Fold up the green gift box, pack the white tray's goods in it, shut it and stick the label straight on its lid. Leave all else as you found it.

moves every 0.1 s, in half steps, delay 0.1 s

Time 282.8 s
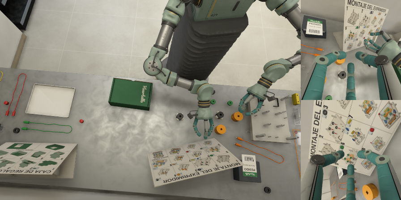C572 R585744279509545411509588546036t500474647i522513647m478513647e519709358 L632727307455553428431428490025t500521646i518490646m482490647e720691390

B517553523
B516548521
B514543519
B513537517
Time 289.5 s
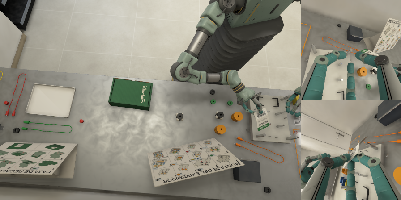C572 R648737310565520427491598519003t500491647i508505646m492505646e541710356 L685726307463553423433428483025t500521646i518490646m482490647e761691397

hold
hold
R500498502 B500499499
B498493494
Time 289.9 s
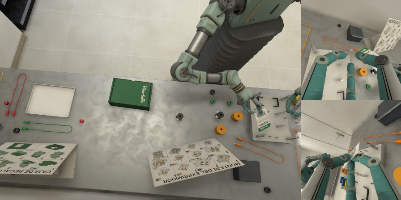C572 R648737310565520427491598519003t500491647i508505646m492505646e541710356 L685726307463553423433428483025t500521646i518490646m482490647e761691397

B495484487
B492475479
B490467472
B488460466
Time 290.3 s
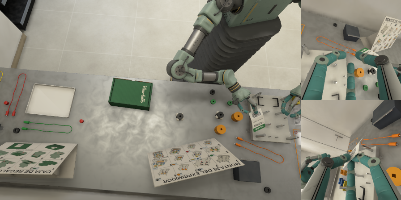C572 R634737310561520424491598519003t500491647i508505646m492505646e525710362 L672727305459553425432428486025t500521646i518490646m482490647e747691390

B485454461
B483449457
B482444453
B480441450
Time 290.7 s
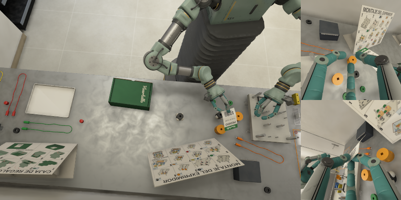C572 R594738313552520417494598520003t500491647i508505646m492505646e492710379 L631726303451553431431428494025t500521646i518490646m482490647e716691378

B479439447
B479437446
B479436446
B479438447
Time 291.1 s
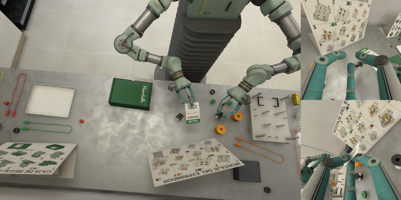C572 R545737324538520410497598521003t500491647i508505646m492505646e454710406 L579726309441553439431428505025t500521646i518490646m482490647e675691369

B479441449
R506496503500500500500 B481444452
B483448455
B485453460
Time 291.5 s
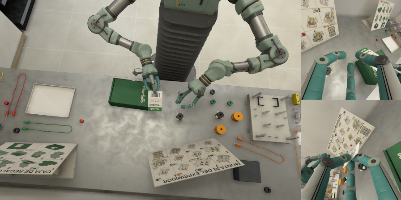C572 R499737342524520405501598521003t500491647i508505646m492505646e423710435 L531726322432553449432428516025t500521646i518490646m482490647e637691367

B487459465
B489466471
B492474478
B495482485
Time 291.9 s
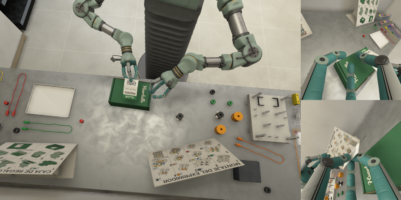C572 R472738358514520403503598521003t500491647i508505646m492505646e407710455 L501726334428553456434428522025t500521646i518490646m482490647e613691368

B497491492
hold
hold
hold
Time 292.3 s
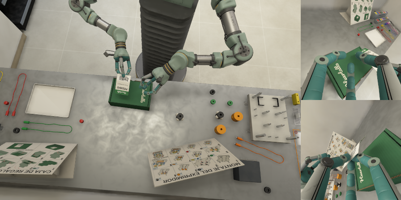C572 R467737361512520403503598521003t500491647i508505646m492505646e405710458 L496726337427553458435428524025t500521646i518490646m482490647e610691369

hold
hold
hold
hold
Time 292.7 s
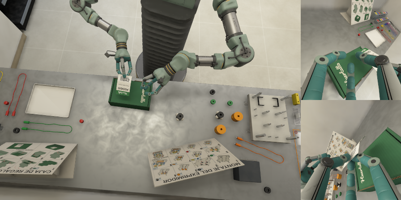C572 R467737361512520403503598521003t500491647i508505646m492505646e405710459 L496726337426553458435428524025t500521646i518490646m482490647e609691368

hold
hold
R510526490500496500500 L498542489500498500500
R516552481500494500500 L492584480
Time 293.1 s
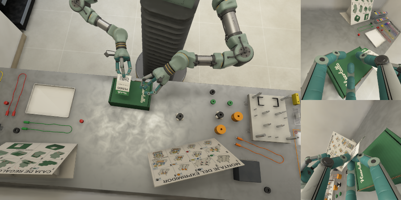C572 R467738361512520403503598521003t500491647i508505646m492505646e405710459 L496727337426553458435428524025t500521646i518490646m482490647e609692369

R518570479500492500500 L488608477500496500500
R516564483500494500500 L490594480
R510554492 L496560489
R506544501504498501500
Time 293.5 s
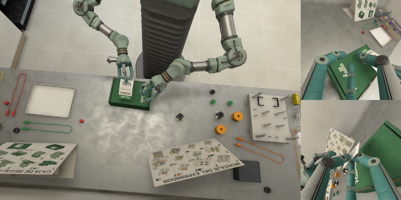C572 R470750357516520403502598521003t500491647i508505646m492505646e409717457 L494745332427553456434428522025t500521646i518490646m482490647e605703371

R504538511510498500500 L502502502
R503534515516500499500
R501524515518500500500
R500516508515500499500
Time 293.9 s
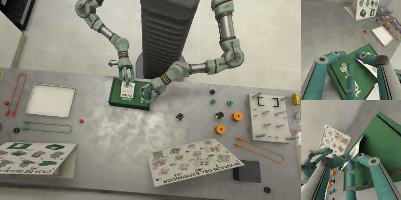C572 R470757358517527405503596527003t500491647i508505646m492505646e410717457 L494746332427553456434428522025t500521646i518490646m482490647e605704371

R501506504508500500500
hold
hold
hold
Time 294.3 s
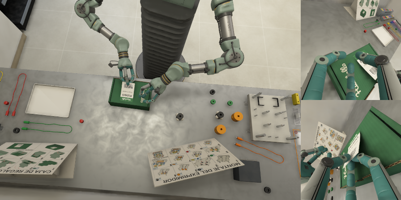C572 R470759359517531407503595532003t500491647i508505646m492505646e409716456 L494747332427553456434428522025t500521646i518490646m482490647e605704371

hold
hold
R500498502
hold
hold
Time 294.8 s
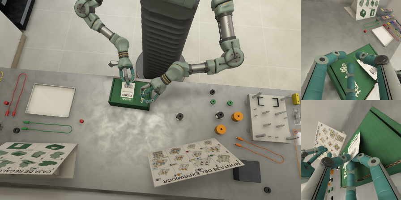C572 R470759359517531407503595532003t500491647i508505646m492505646e409716456 L494746332427553456434428522025t500521646i518490646m482490647e605704371

L456506495
L412516491
R500498502 L380524489e375524492
L382528489e376524500
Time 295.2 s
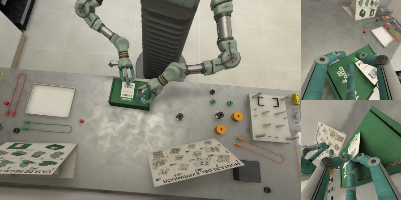C572 R470759359517531407503595532003t500491647i508505646m492505646e409716456 L484748331427553456434428522025t500521646i518490646m482490647e592706370

R500498500 L403534495e395524508
R502496498 L433536501e418518510
R503496496 L467534504e449512508
R503496494 L489526504e473506505
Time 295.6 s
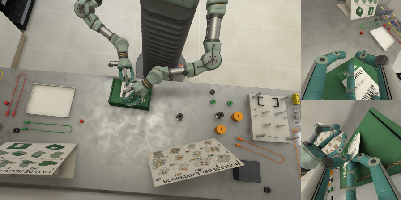C572 R470760359517531407503595532003t500491647i508505646m492505646e410716456 L467755330427553456434428522025t500521646i518490646m482490647e577709371

L502522502e487506504
L504520503
L504514503
hold
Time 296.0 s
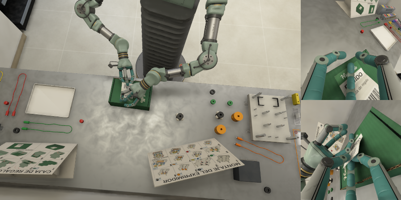C572 R470759358517531407503595532003t500491647i508505646m492505646e410716456 L466759330427553456434428522024t500521646i518490646m484492646e576711372

Lm497496501
hold
Rt500500499i501500500 Lm495494501
Lm495493502
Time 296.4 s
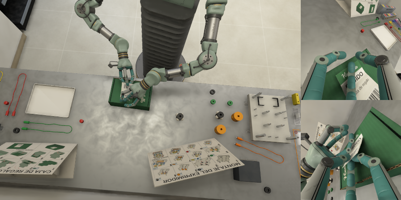C572 R470759358517531407503595532004t500490647i508505646m492505646e410716456 L466760330427553456434428522023t500521646i518490646m485493645e575711372

Rt500499500i502500501m499500500 Lm494493502
Rt500498500i503501501m498501500 Lm494492503
Rt500497500m497501500 Lm493492503
Ri503501501 Lm493491503
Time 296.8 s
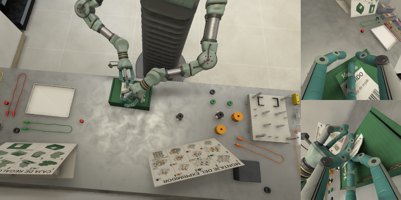C572 R470759358517531407503595532006t500489646i509506646m490506646e410716456 L466760330427553456434428522023t500521646i518490646m484493645e575710372

Ri503501501 Lm492491503
Ri504501501 Lm492490503
hold
Ri504501501 Lm492490503
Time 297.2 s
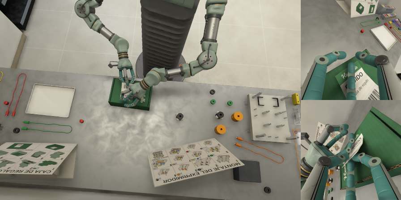C572 R470759358517531407503595532009t500487646i510506646m489506646e410716455 L466759330427553456434428522024t500521646i518490646m484492646e575710372

Ri504501501 Lm492489503
Ri501500500 Lm491489503
Ri499500500
R504496503 Lm491489503
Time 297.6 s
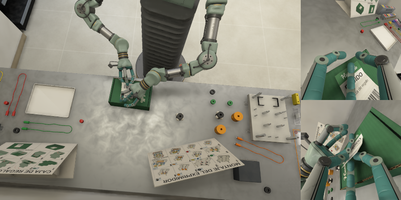C572 R470759358517531407503595532011t500487646i513507647m489506646e410716456 L466759330427553456434428522025t500521646i518490646m483491646e575710372

R504496509
R505496517 Lm491489503
R504498521 Lm490489503
R504498523
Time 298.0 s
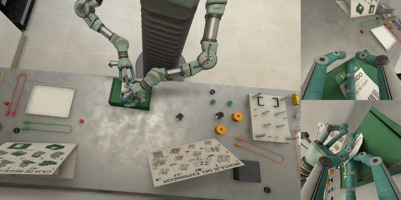C572 R470759360517531407503595532011t500487646i512507647m489506646e409716457 L466759330427553456434428522025t500521646i518490646m483490646e575710372

R504498523
R503496525t500498500i501500500m498501500 Lm490489503
R504492531
R504488540t500497500i503501500m497502500e489492516
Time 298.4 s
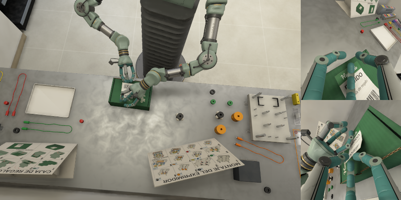C572 R470759364517531407503595532012t500486646i512507647m488507646e408717460 L466759330427553456434428522025t500521646i518490646m482490647e575710372

R507488546 Lm490488503
R507488546i502501500
R506492532
R503494515
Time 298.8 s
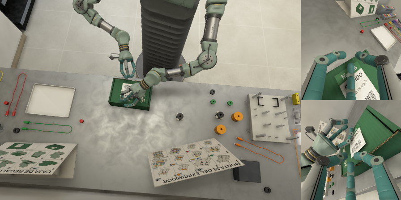C572 R471757372517531407503595532017t500484646i515508647m485508646e406716464 L466759330427553456434428522025t500521646i518490646m482490647e575710372

hold
hold
hold
Lm490489503
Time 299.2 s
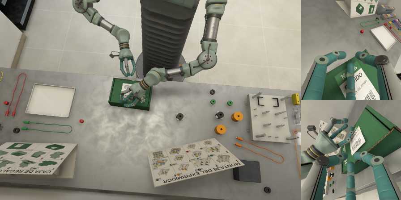C572 R471757373517531407503595532018t500484646i515508647m485508646e406716464 L466759330427553456434428522025t500521646i518490646m482490647e575710372

hold
R504498501
hold
hold
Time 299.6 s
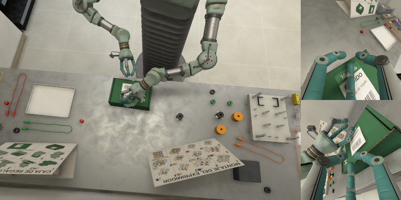C572 R471757373517531407503595532018t500484646i515508647m485508646e406716464 L466759330427553456434428522026t500521646i518490646m482489647e575710372

hold
R469484502495514505500t500495500i503502500m496502500 L506482503
R435470501492528511500t500487500i511507500m489506500 L504460509
R406462502487534514500t500487500m489506500 L506460540
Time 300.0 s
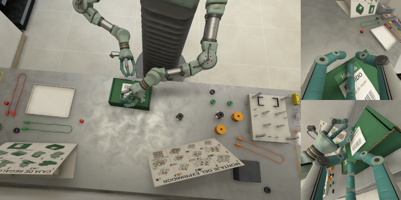C572 R468756372512530405503595531022t500481646i516509647m483509646e405716466 L466758330427553456434428522030t500521646i518490646m478484649e576708371

R396464500487534512500t500492500i508505500 L505480570m502503499
R389466496486530508500 L505510566m507508497
R383468491489526504500 L503524535m508509497
R382470487489524502500e477466526 L502530509
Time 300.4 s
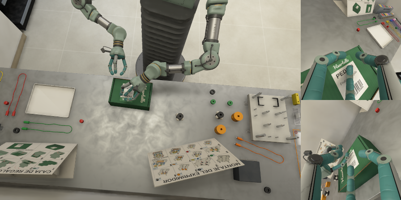C572 R448750372491523403502597523044t500470646i526515647m474515646e402713473 L467756339427553456434428522029t500521646i518490646m478485648e578712372

R392472487489520502500 L502526500
R428482492492514500500 L502516500
hold
hold
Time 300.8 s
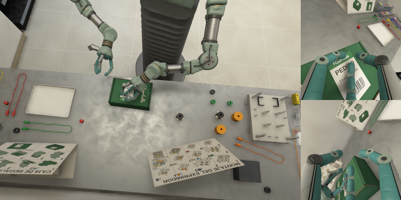C572 R430746370480517404504598517044t500470646i526515647m474515646e399709477 L466760340427553456434428522024t500521646i518490646m484492646e578714373

L504496501
L502474500m497496502
L503452507m497495502
L507456538m498498501
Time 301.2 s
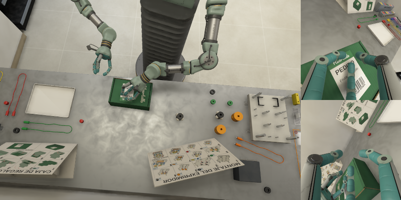C572 R430746370479517404504599517044t500470646i526515647m474515646e399709477 L466758340427553456434428522026t500521646i518490646m482490647e578712372

L511484569m500500499e514524511
L512514563m500501499
R502496502 L508528534
L504530509
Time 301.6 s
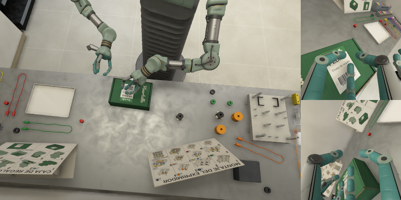C572 R430746370479517404504599517044t500470646i526515647m474515646e399710477 L468756349427553456434428522026t500521646i518490646m482489646e581717374

L502526500
L502516500
hold
Lm499498501
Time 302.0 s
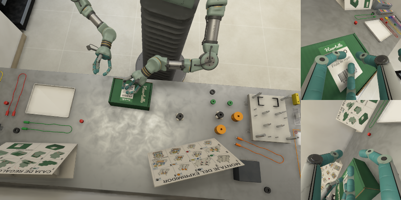C572 R429745370479517404504599517044t500470646i526515647m474515646e399709477 L468760349427553456434428522024t500521646i518490646m483492645e580719375

L502496500m498497502
L502472500m497496502
L504444499t500505500i504498500m493493502
L522432500506492503500t500509500i508495500m490493500
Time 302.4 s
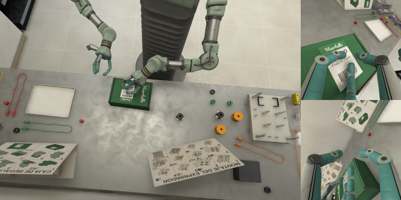C572 R429746370479517404504599517044t500470646i526515647m474515646e399709477 L468758349427553456434428522026t500521646i518490646m482489647e581716374

L546440503511482504500m493496500
L568460505517470505500
L579474503519464506500m499500500
L585484502523462509500e548522516
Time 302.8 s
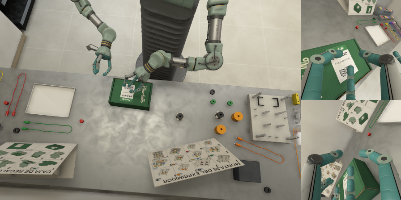C572 R429745370479517404504599517044t500470646i526515647m474515646e399709477 L476748349432555451434425508044t500530646i526485647m474485647e588715373

L585486502523462509500e548520516
L586486500523462509500e548516516
L585486502521462506500
L585486502521462506500
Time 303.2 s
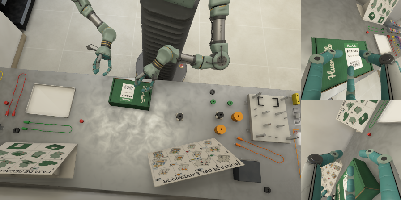C572 R429745370479517404504599517044t500470646i526515647m474515646e399709477 L492746349442559444439423481044t500530646i526485647m474485647e597718376

L585488502523462507500
L586486500523462507500
L586486500523462507500
L583486502521462506500
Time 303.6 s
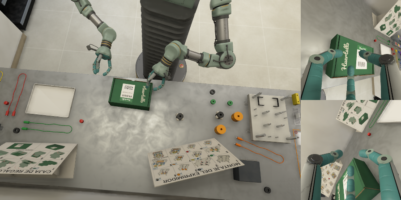C572 R429746370479517404504599517044t500470646i526515647m474515646e399709477 L508744349453566441450425457044t500530646i526485647m474485647e605718378

L577486501519466506500
L553490502513476505500
hold
hold
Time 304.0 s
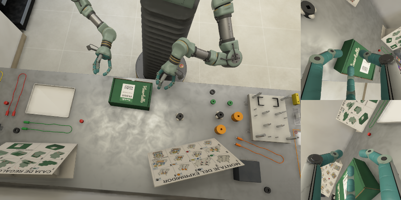C572 R430745370479517404504599517044t500470646i526515647m474515646e399709477 L520743349462571440462429440044t500530646i526485647m474485647e611716379

hold
hold
hold
hold
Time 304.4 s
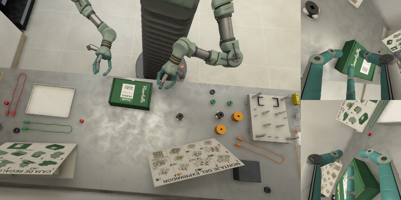C572 R429746370479517404504599517044t500470646i526515647m474515646e399709477 L520743349462571440463429440044t500530646i526485647m474485647e611716379

hold
hold
R502496502
hold
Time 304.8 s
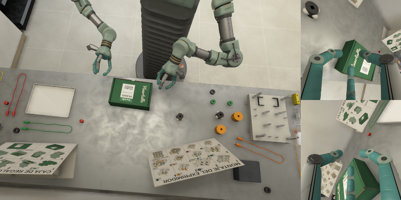C572 R430745370479517404504599517044t500470646i526515647m474515646e399709477 L520743349462571440463429440044t500530646i526485647m474485647e611716379

hold
hold
hold
hold
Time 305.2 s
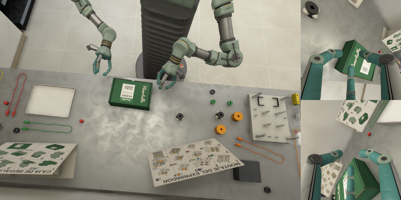C572 R430745370479517404504599517044t500470646i526515647m474515646e399709477 L520743349462571440463429440044t500530646i526485647m474485647e611716379

done
